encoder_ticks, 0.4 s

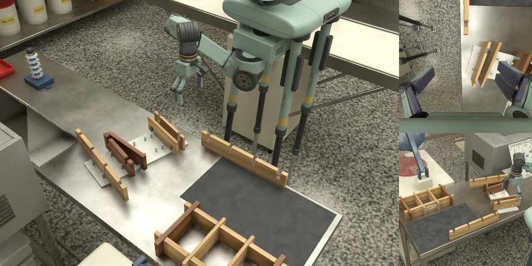R joints 70 114 -54 112 -52 106 -38, 573 -14 1067, 4 5 -100, 99 10 4, 120. Torso joints 584. Base. Camera 1417 841 1921, -55 -52 -66, -69 72 1
2842,3350,1434,3326,1458,3260,1614,120,584,0,0,2048

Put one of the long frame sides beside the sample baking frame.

2841,3348,1432,3324,1456,3260,1612,120,584,6,-6,2063
